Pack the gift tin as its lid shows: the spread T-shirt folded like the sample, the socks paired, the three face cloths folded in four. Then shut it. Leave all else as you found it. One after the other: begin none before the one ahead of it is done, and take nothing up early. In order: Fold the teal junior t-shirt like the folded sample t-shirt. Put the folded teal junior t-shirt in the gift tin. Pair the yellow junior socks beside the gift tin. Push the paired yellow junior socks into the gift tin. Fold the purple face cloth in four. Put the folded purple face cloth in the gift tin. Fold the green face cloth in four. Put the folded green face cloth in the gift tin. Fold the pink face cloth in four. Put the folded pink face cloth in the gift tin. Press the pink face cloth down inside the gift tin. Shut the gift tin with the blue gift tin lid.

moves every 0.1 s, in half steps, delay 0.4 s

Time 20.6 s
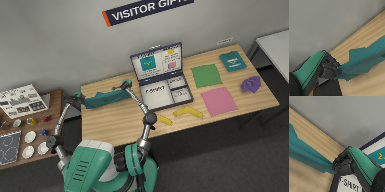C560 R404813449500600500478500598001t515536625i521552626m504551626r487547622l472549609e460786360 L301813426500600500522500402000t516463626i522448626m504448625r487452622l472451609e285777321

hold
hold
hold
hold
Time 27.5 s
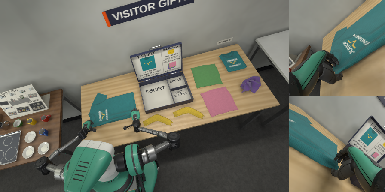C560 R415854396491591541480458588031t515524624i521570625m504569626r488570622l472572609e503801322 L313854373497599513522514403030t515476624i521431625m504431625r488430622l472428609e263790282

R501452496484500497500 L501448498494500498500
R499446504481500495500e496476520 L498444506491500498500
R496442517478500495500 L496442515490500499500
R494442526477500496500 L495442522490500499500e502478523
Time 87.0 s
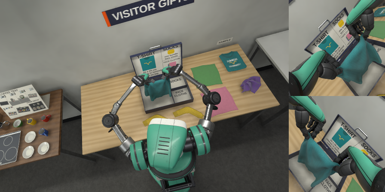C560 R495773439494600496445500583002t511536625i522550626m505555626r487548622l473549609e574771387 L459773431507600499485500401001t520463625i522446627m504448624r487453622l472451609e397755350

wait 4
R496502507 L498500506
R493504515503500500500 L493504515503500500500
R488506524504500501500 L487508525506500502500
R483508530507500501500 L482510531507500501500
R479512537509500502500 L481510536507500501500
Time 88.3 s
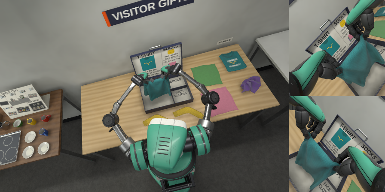C560 R492775445494600500445497583002t511536625i522550626m505555626r487548622l473549609e570772388 L455775437506600503486504401001t520463625i522446627m504448624r487453622l472451609e397756351

R484518544512500502500 L483516543512500502500
R485518543512500502500 L485518543512500502500
R488518542513502503500 L485518543513500503500
R488518542515502504500 L487518541516500503500
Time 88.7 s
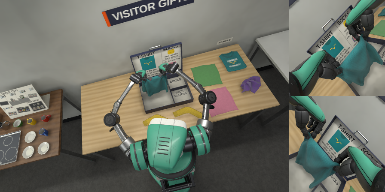C560 R487778455492600506444491583002t511536625i522550626m505555626r487548622l473549609e566774389 L451778446505600508485509401001t520463625i522446627m504448624r487453622l472451609e399759353

R488520542516500503500 L487520541516500503500
R487520541516500503500 L488520542514500502500
R489522541515500504500e493508502 L488520542514500502500
R489522541515500504500 L488522542515500504500
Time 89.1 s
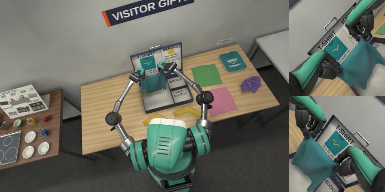C560 R484782464491599514445483582002t511536625i522550626m505555626r487548622l473549609e563776390 L448782456503599517485517403001t520463625i522445627m504448624r487453622l472451609e400762355

R491522542516500503500 L489522541515500504500
R491524542516500503500 L489522541516500503500
R491522542516500503500 L489522541516500503500
R491522542516502503500 L489522541517500504500
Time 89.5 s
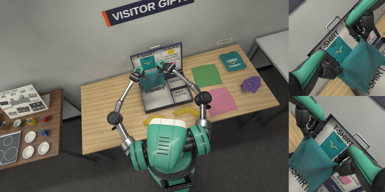C560 R481787474488596524445474579002t511536625i522550626m505555626r487548622l473549609e560778391 L445787465501596527485527405001t520462625i522445627m504448625r487453622l472451609e402765357

R492522540517502504500 L491522542517500504500
R493520536515500504500 L492518538516500503500
R496516530513500503500 L493516530512500502500
R495512522509500502500 L495510522510500501500
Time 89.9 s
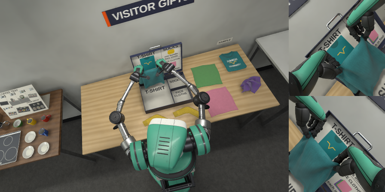C560 R479791483486593534446464576002t511536624i522550626m505556627r487548622l473549609e557781391 L443791475499593537484536408001t520462625i522445627m504448625r487453622l472451609e405769359

R496506515506500502500 L496508515507500501500
R499502507504500501500 L498504506504500501500
hold
hold
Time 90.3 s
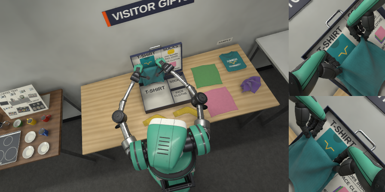C560 R477795491484589543447456572002t511537624i522550626m505556627r487548622l473549609e554784391 L441795483497589546483544412001t520462625i522445627m504447625r487453622l472451609e408772361

hold
hold
hold
hold
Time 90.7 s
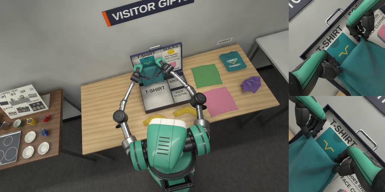C560 R477796492484588545447454571002t511537624i522550626m505556627r487548622l473549609e553784391 L441796484496588548482547413001t520462625i522444627m504447625r487453622l472451609e409773361

R503500500
hold
hold
hold
hold
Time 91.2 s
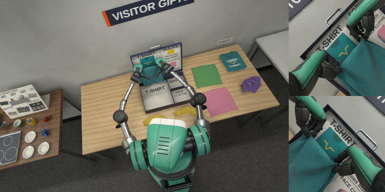C560 R477796492484588545447454571002t511537624i522550626m505556627r487548622l473549609e553784391 L441796484496588548482547413001t520462625i522444627m504447625r487453622l472451609e409773361

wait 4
R502502494 L501504496
R503508490 L503508490
R506514484 L506514484
R506518477 L506518477
R507522472 L507522472
R507524470 L507524470
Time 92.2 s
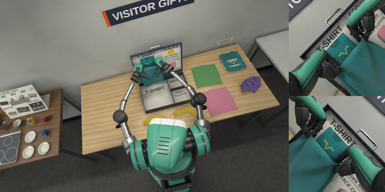C560 R477797492484588545447454571002t511537624i522550626m505556627r487548622l473549609e555785391 L441797484496588548482547413001t520462625i522444627m504447625r487453622l472451609e408773360

R508522468 L508524468
R508522468497500500500e532510493 L508522468497500500500
R508522468496500499500 L507520467496498499500
R508522468 L507522467
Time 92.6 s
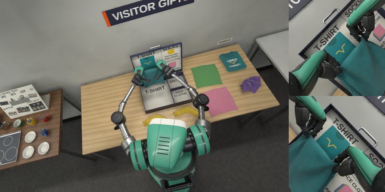C560 R479801487484588545447453571002t511537624i522550626m505556627r487548622l473549609e561789390 L443801479496588548482547413001t520462625i522444627m504447625r487453622l472451609e402775358

R508522468496500499500 L507522467497500500500
R507522467 L508522468496502499500
R508522468496500499500 L507522470496500499500
R507522470494500498500 L504524470496500499500
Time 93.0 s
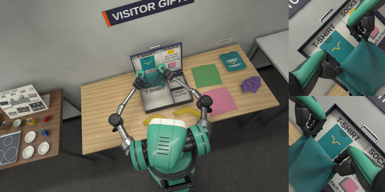C560 R480806480484588544447455572002t511537624i522550626m505556627r487548622l473549609e567792388 L444806472496588547483545412001t520462625i522444627m504447625r487453622l472451609e398777355

R506524471494500498500 L507526470493500499500
R506526471494500498500 L507526470493500499500
R506526471493500499500 L506526471493500499500
R507526470493498499500 L506526471493500499500
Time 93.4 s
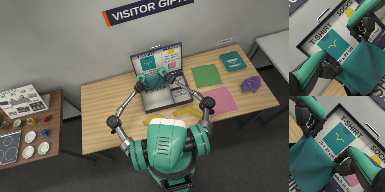C560 R482811473484590542447457573002t511537624i522550626m505556627r487548622l473549609e572794386 L446811465497589545483544412001t520462625i522445627m504447625r487453622l472451609e394779352

R507526472493498499500 L506526471493500499500
R507526472494500498500 L506526471494500498500
R506526471494500498500 L506528471494500498500
R506526471491500498500 L505528473491500498500
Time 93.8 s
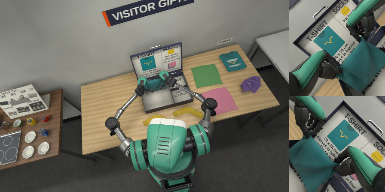C560 R483817467485592537447461575002t511537624i522550626m505556627r487548622l473549609e575797384 L447817459497592540484539410001t520462625i522445627m504447625r487453622l472451609e392781350

R506528471491500498500 L506526474491500498500
R505528473491500498500e512500492 L507526472491502498500
R506528474491500498500 L506526471491500498500
R505526473491500498500 L505526473491500498500
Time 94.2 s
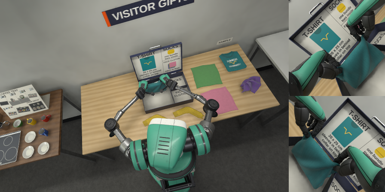C560 R485823461486593533446465576002t511537624i522550626m505556627r487548622l473549609e578799382 L449823453499593536484536408001t520462625i522445627m504447625r487453622l472451609e389783348

R506528471491500498500 L505530473490500499500
R506526474491500498500 L505528473491500498500
R506524477493500499500 L505524475493500499500
R504520480494500498500 L504520480493500499500
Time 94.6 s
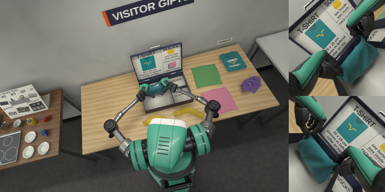C560 R486829455487595527446470579002t511536625i522550626m505556627r487548622l473549609e580799380 L450828447500595530485530406001t520462625i522445627m504447625r487453622l472451609e388784346

R502514486496500499500 L502514486
R501510490496500499500 L501508490496500499500
L501504496
hold
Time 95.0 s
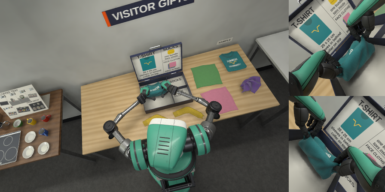C560 R487834449488597522446475580002t511536625i522550626m505556627r487548622l473549609e582801379 L451834441501597525485525404001t520462625i522445627m504448625r487453622l472451609e387786345

R501500498
hold
hold
hold
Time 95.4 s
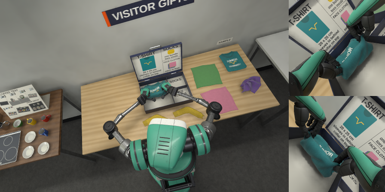C560 R487836447489597520445478581002t511536625i522550626m505556627r487548622l473549609e582801378 L451836439502597522485522404001t520462625i522445627m504448625r487453622l472451609e387786345

hold
R501502496 L501502496
R502504491497500500500 L502506491497500500500
R503508487496500499500 L502510486496500499500
R504510485494500498500 L503510484494500498500
R504514483491500498500 L503514481491500498500
R504516480491500498500 L504516480491500498500
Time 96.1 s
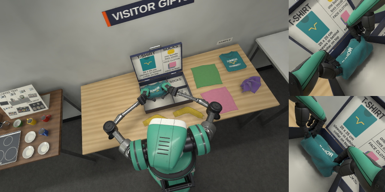C560 R488837447489597520445478581002t511536625i522550626m505556627r487548622l473549609e583801378 L452836439502597522485522404001t520462625i522445627m504448625r487453622l472451609e387786345

R504516477491500498500 L504516477491500498500
R504514477491500498500 L504516477491500498500
R505514478491500498500 L504514477491500498500
R505516478491500498500 L505516478493500499500
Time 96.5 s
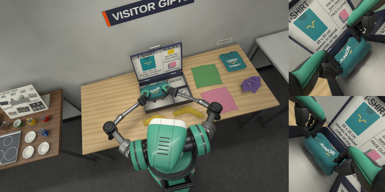C560 R488839443490598515445482582002t511536625i522550626m505555626r487548622l473549609e584802377 L452839435503598517485518403001t520462625i522445627m504448625r487453622l472451609e386787344

R505516478491500498500 L505516478493500499500
R505516478491500498500 L505516478491500498500
R505514478493500499500 L504514477491500498500
R505514478493500499500 L504514477491500498500
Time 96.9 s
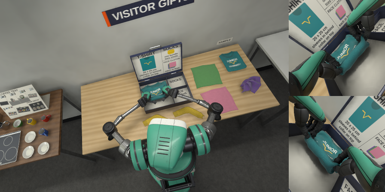C560 R489843438492599509445488583002t511536625i522550626m505555626r487548622l473549609e585802376 L453843430504599512486512402001t520462625i522445627m504448625r487453622l472451609e385787343

R505514475491500498500 L505514478491500498500
R504516477493498496500e506496499 L505514478491502498500
R504514480494498498500 L504512480493502499500
R504510485496500499500 L503510484494500501500
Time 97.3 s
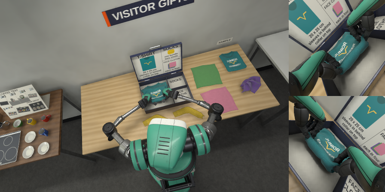C560 R490846434492600503445493583002t511536625i522550626m505555626r487547622l473549609e586803375 L454846425506600506486507401001t520462625i522445627m504448625r487453622l472451609e385788342

R505506488496500499500 L503508487496500499500
R502504491496500499500 L503506490
Le500494500
hold
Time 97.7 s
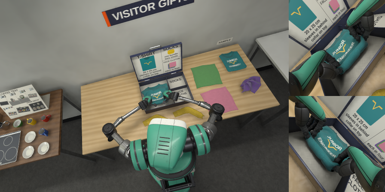C560 R491849429494600498444498583002t511536625i522550626m505555626r487547622l473549609e587803375 L455849421507600501485502401001t520462625i522445627m504448625r487453622l472451609e384789341

hold
hold
R501500498
hold
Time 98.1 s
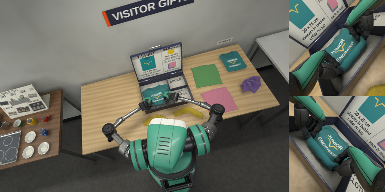C560 R492850428495600496445500583002t511536625i522550626m505555626r487547622l473549609e587803375 L456850419507600500485501401001t520462625i522445627m504448625r487453622l472451609e384788341

Rt507530487i497484493m500491495r500502500l499502500 Lt499471486i497521491m500504497r500498500l500498500
R501498498t505513495i498498498m499501498r500511501l498509501 L500498497t497488494i499507496m500495499r500493500l499491501
R500496497t504494499i499513501m499510499r499519500l498517501 Lt495507499i498491500m500486501r499483500l499481501
R500496497t504487500i499517501m500514500r500520500l500517500 L500496497t495515500i498486500m500485501r500482500l500479500
Rt504484501i500518499m500514500r501514499 L500496497t496517500i498484499m500486501r501488500l501487499
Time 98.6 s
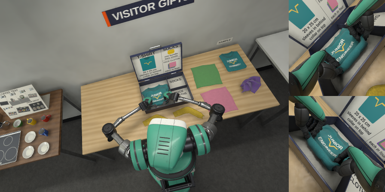C560 R492850427495600496444500583002t511536625i522550626m505555626r487548622l473549609e587803374 L456850419507600499485501401001t520462625i523445627m504448624r487453622l472451609e384788341

R501498498t501490500i500511498m500507500l501507499 Lt498511500i499491498m500494500r501491500l501493499
R500496497t500497500i500504499l501505499 L501498498t500503500i500497499
R501496496m500499500 L503496497i500501500
L501496496
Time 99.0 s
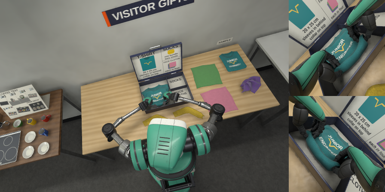C560 R492850427495600496444500583027t515526624i521567626m504569625r487569622l472568610e588803374 L456850419507600499485500401028t515474624i521432627m504431625r487434622l472430610e384788341

R501498498i500499500 L500496497t500499500i500501500
R500496497 L500498497
R500496497 L500498497
R500498497 L500498497
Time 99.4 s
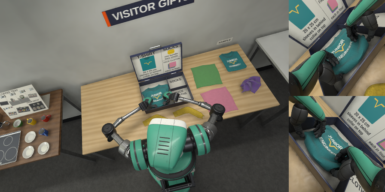C560 R492849426495600496445500583033t515523624i521571625m504571625r488571621l472572609e588802374 L456849418507600499485500401033t515478624i521429626m504429625r488429622l472427609e383788340

L501498498
hold
hold
hold
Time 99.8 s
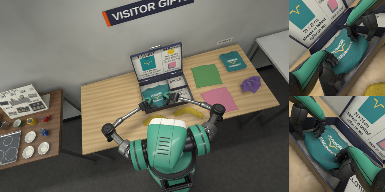C560 R492849426495600496445500583033t515523624i521570625m504570625r488571621l472573609e588802374 L456849418507600499485500401032t515477624i521430626m504429625r488429622l472427609e383788340

R500490497t500494500i500506500m500506500r500506500l500506500 L500490497t500506500i500494500m500495500r500494500l500494500
R502478494t500491500i500509500m500509500r500508500l500509500 L501478496t500509500i500491500m500491500r500491500l500492500
R501464493 L501466493l500493500
R501456493t500496500 L501458493m500496500
R504450495500502500500 L498450493499498502500
R506448499500504500500r500501500 L495446496499496502500
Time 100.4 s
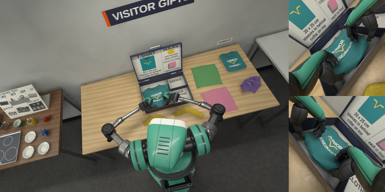C560 R492847425495600496444500583042t515518624i521576625m504576625r488576622l472578609e589802374 L456847417507600499485500401042t515482624i521425626m504425625r488424622l472422609e383787340

R512444505501504498500 L488444498499494502500
R518444507501504498500 L480444499500494503500
R524446509501506498500 L476448498500494503500
R526448509500508497500 L473448498500492503500
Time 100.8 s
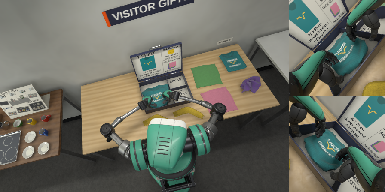C560 R493837425494600496446500584050t515514624i521579625m504579625r488579621l472581609e589799375 L456837416507600499487500401050t515486624i521421626m504421625r488420622l472419609e382783339

R528450510501512496500 L470452498500490503500
R527452512501514496500 L469452500500488503500
R528454513503514497500e506474502 L467454499499486504500
R533456514503514497500 L464456499499486504500
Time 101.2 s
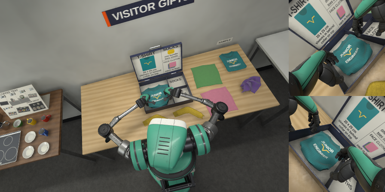C560 R498826427496600498450500586050t515514624i521579625m504579625r488580621l472581609e591795375 L451826416505600500492500400050t515486624i521421626m504421625r488420622l472419609e380779337

R532462511501512496500 L467462499499488504500
R528468510500510497500 L472470500499490504500
R521478509501508498500 L477478499500492503500
R515486507501506498500 L484484500500494503500
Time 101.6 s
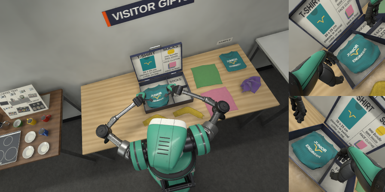C560 R504816430498600500459500591050t515514624i521579625m504579625r488580621l472581609e592790375 L444816416503600500501500400050t515486624i521421626m504421625r488420622l472419609e378775335

R507492504 L490492499
hold
L500500500
hold
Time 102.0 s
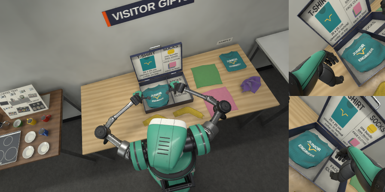C560 R509811432500600500464500593050t515514624i521579625m504579625r488580621l472581609e593788375 L438811416500600500508500400050t515486624i521421626m504421625r488420622l472419609e378773333

hold
hold
hold
L502500501
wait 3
R500506500e495514503 L500504500
R500522500498500499500e489548507 L500522500e498534506
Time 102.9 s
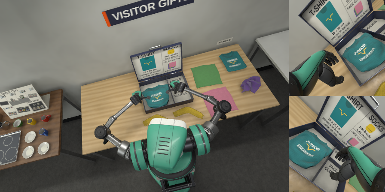C560 R509811432500600500465500594050t515514624i521579625m504579625r488580621l472581609e593788375 L438811416500600500508500400050t515486624i521421626m504421625r488420622l472419609e378773334

R499542502e485578511 L499542502498500499500e495566512
R497554503e484592513 L499554502e496582515
R500556503e484594513 L500554503e496582515
R500546500e484588513 L500546500e496574515
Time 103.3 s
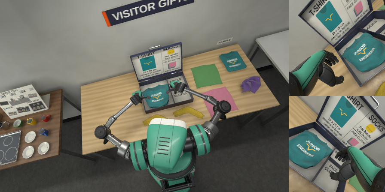C560 R509813432500600500465500594050t515514624i521579625m504579625r488580621l472581609e592792375 L438812416500600500508500400050t515486624i521421626m504421625r488420622l472419609e378775334

R501532496e482580516 L500532497e496568515
R501514496e479566519 L501512496502500501500e497554516
R500500497501500498500e483536512 L501498496e499528510
Re492510504
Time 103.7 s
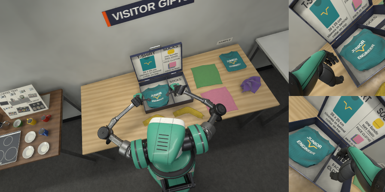C560 R509824432500600499465501594050t515514624i521579625m504579625r488580621l472581609e589811378 L438824417500600499508499400050t515486624i521421626m504421625r488420622l472419609e376792337

L501496498
L501504498500500500500
R500502500
R500502503500498500500t500503500i500499500r500498500l500498500
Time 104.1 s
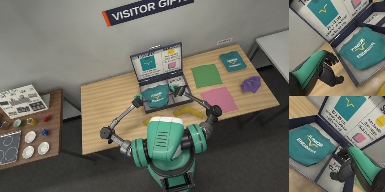C560 R509825432500600500465500594050t515514624i521579625m504579625r488580621l472581609e586820380 L438825416500600500508500400050t515486624i521421626m504421625r488420622l472419609e376799339

R499500507500492500500t500508499i500496500m500498500
R497498510500486500500t500503500i500499500m500499500
R496496515500480500500t500507500i500496500m500497500
R495496519499476502500t500497500i500501500m500499500
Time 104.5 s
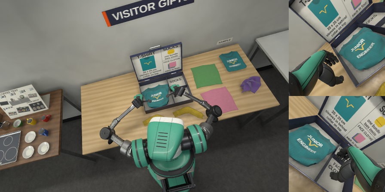C560 R509826432501600500464500593050t515515624i521579625m504579625r488580621l472581609e586820380 L438826416500600500508500400050t515486624i521421626m504421625r488420622l472419609e376799339

R495498522499474502500
R494498523502472501500i500501500
R492498525502470501500t500498500
R492498525500470500500
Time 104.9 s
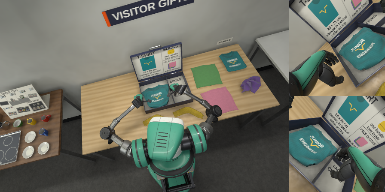C560 R508825435501600500452500588041t515521624i521576625m504577625r488578621l472580609e586820381 L438826416500600500508500400050t515486624i521421626m504421625r488420622l472419609e376799339

R492498522500470500500
R492498522500470500500
R491498524500470500500
R491498524500472500500
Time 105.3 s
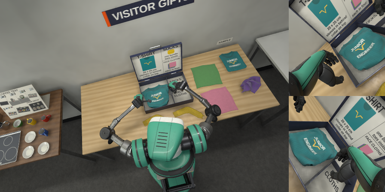C560 R507825440500600500434500575046t515517624i521577625m504577625r488578621l472580609e584819382 L438826416500600500508500400050t515486624i521421626m504421625r488420622l472419609e376799339

R491500524500472503500
R491500524500470503500
R491498524500470500500
R489500522501472498500
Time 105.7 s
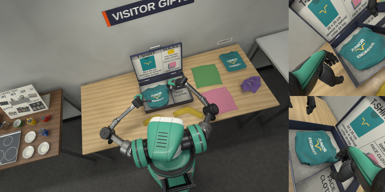C560 R505825445501600500419501559046t515516624i521577625m504577625r488578621l472580609e580818385 L438826416500600500508500400050t515486624i521421626m504421625r488420622l472419609e376799339

R488500521503472500500
R488504521504472501500
R488506521506470499500
R486512520506470499500
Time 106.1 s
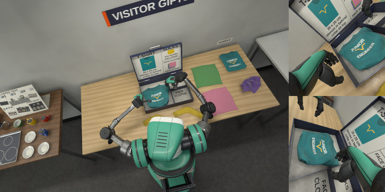C560 R503825450501600500409501540046t515516624i521577625m504577625r488578621l472580609e574817388 L438826416500600500508500400050t515486624i521421626m504421625r488420622l472419609e376799339

R483514520507472501500
R482516522508472499500
R481516520507472498500
R480518517506474499500
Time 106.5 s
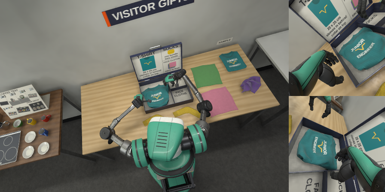C560 R500826455500600503402500520046t515516624i521577625m504577625r488578621l472580609e568815391 L438826416500600500508500400050t515486624i521421626m504421625r488420622l472419609e376799339

R484516516506478499500
R490512512506482499500
R491508508503486500500
R493506505502492501500
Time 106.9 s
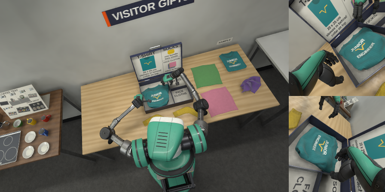C560 R496830459500600508400500499046t515516624i521577625m504577625r488578621l472580609e561813394 L438826416500600500508500400050t515486624i521421626m504421625r488420622l472419609e376799339

hold
hold
hold
hold
